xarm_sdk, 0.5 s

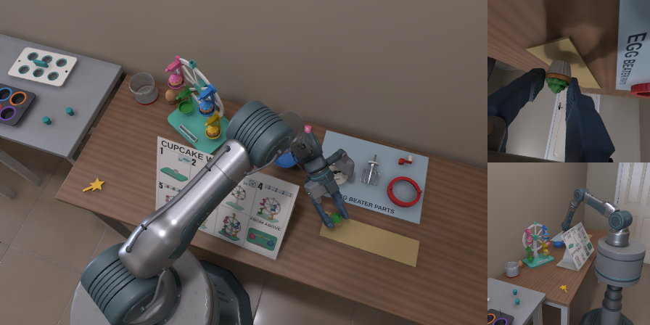R 458 -414 56, -44 -68 -58, 81 -58 7, 40. Base. Camera 41 -287 1161, 39 19 -90, 37 -93 -3
arm.set_servo_cartesian([458.1, -413.6, 55.8, 173.0, 54.0, 48.7])
arm.set_gripper_position(380)
base.move(0.0, 0.0, 0.0)

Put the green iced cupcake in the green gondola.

arm.set_servo_cartesian([458.6, -414.0, 73.7, 172.9, 54.0, 48.6])
arm.set_gripper_position(379)
base.move(0.1, 0.1, 0.0)
